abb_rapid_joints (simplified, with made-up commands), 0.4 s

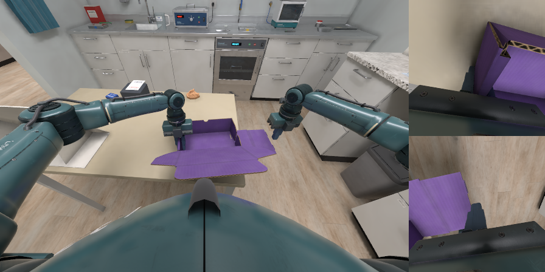R joints 69 50 -77 81 78 -85 25, 514 -317 831, -1 0 -100, 10 -100 0, 0. L joints 77 24 -93 77 93 -87 59, 465 99 819, -26 -3 -97, 10 -99 1, 12. Torso joints 370. Base. Head 0 49. Camera 104 0 1296, 66 0 -75, 0 -100 0
T_ROB_R: MoveAbsJ [68.9,49.6,-77.4,81.1,77.8,-85.1,25.1], v10, fine, tool0;
T_ROB_R: g_MoveTo 0.0;
T_ROB_L: MoveAbsJ [76.8,23.5,-93.1,76.8,93.4,-86.6,58.6], v10, fine, tool0;
T_ROB_L: g_MoveTo 12.3;
Set_torso [370.0];
Set_base [0.0,0.0,0.0];
Set_head [0.0,48.6];

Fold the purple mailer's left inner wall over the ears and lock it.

T_ROB_R: MoveAbsJ [69.0,48.6,-77.5,79.6,77.7,-85.2,24.5], v20, fine, tool0;
T_ROB_R: g_MoveTo 0.3;
T_ROB_L: MoveAbsJ [74.8,21.2,-93.7,71.0,95.8,-88.5,55.0], v60, fine, tool0;
T_ROB_L: g_MoveTo 12.1;
Set_torso [368.7];
Set_base [0.0,0.1,0.0];
Set_head [0.1,48.6];
